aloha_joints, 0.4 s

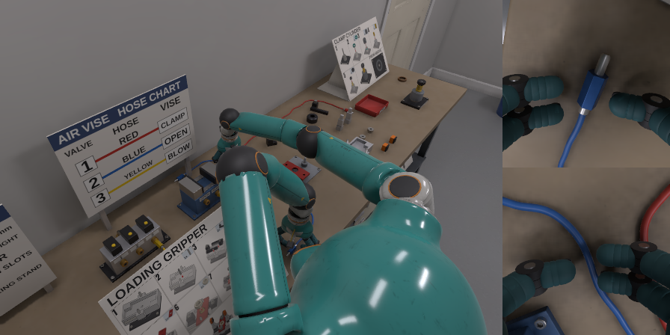R joints 91 39 -65 35 -105 76 -53, 703 -297 10, 18 -8 -98, -37 -93 0, 15, tips 0 -16 130, 12 15 130, -12 16 131. L joints 144 1 -115 98 -55 39 119, 278 -150 9, 1 0 -100, 95 31 1, 32, tips 0 25 130, 12 -24 130, -12 -24 131. Torso joints 447. Base. Camera -28 376 884, 50 -55 -67, -74 -67 -1
[2.519, 0.021, -2.006, 1.715, -0.964, 0.686, 2.082, 0.25, 0.000, 0.025, 0.130, 0.012, -0.024, 0.130, -0.012, -0.024, 0.131, 1.589, 0.687, -1.129, 0.616, -1.829, 1.333, -0.921, 0.12, 0.000, -0.016, 0.130, 0.012, 0.015, 0.130, -0.012, 0.016, 0.131, 0.447, 0.000, 0.000, 0.000]

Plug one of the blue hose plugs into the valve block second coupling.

[2.508, 0.002, -2.021, 1.706, -0.974, 0.671, 2.090, 0.25, 0.000, 0.025, 0.130, 0.012, -0.024, 0.130, -0.012, -0.024, 0.130, 1.577, 0.673, -1.134, 0.597, -1.833, 1.310, -0.925, 0.12, 0.000, -0.016, 0.130, 0.012, 0.016, 0.130, -0.012, 0.015, 0.131, 0.447, 0.000, 0.000, 0.000]
